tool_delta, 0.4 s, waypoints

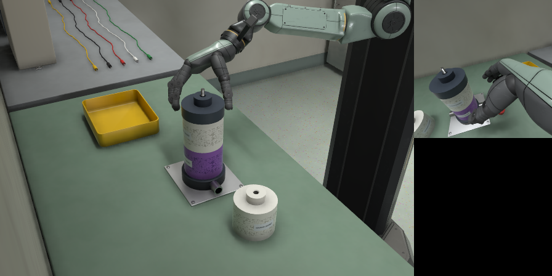R -14 538 943, -3 72 -70, -100 -1 3, 106, tips 19 -7 149, 27 119 150, 5 118 150, -16 119 146. Camera 1516, 0 56 83, 100 0 0

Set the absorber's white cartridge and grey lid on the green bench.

R536499520497518503499t501501500i500499500m500500500r500500500
